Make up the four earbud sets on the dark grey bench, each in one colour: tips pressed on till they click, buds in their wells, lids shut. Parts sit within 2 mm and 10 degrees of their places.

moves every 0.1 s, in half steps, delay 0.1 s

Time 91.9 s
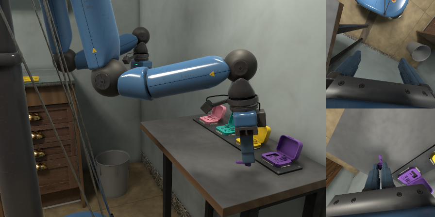C517 R556577402517598496516501599011e469530421 L477567540500600500434500575094e404531519

R578498570501442498500
R570498560501448498500
R561500545500456500500
R546508529500474500500
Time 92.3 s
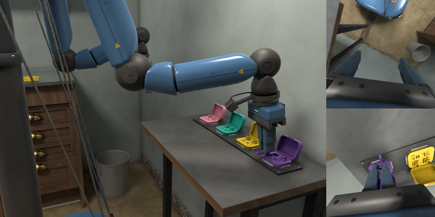C517 R573577417516599505473500596011e484525421 L477567540500600500434500575094e404531519

R528514516
R511510505
R503502499
R498500499
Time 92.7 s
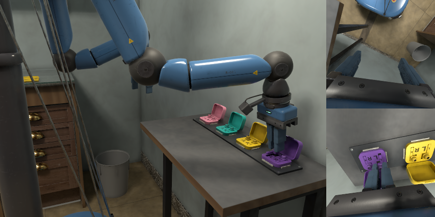C517 R580579421515599506462500592011e491522422 L477567540500600500434500575094e404531519

hold
hold
hold
R500502500
R501504498
